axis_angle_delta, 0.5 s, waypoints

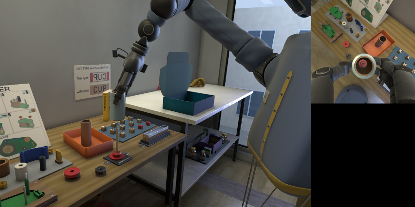R 696 3 258, 39 7 -92, 19 -98 0, 48, tips 0 -36 176, 15 34 178, -15 36 178. Camera 460 765 438, 12 -96 -25, -99 -13 5

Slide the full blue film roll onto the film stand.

position: 0.2 0.0 -9.6; gripper: 3.4; thumb: 0.0 2.2 -0.6; index: 0.0 -1.7 -0.4; middle: 0.0 -1.6 -0.4
